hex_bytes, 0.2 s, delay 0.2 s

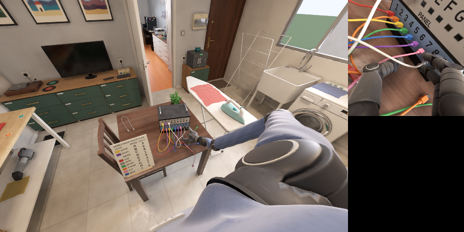R 80 946 750, -63 41 66, 47 -47 75, 41, tips 0 -18 177, 15 51 179, -15 40 177. Base. Camera 1738, 0 69 73, 100 0 0

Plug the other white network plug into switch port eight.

8017FB7F9800800800B6F8008008008007287E58007EF7FF800800800
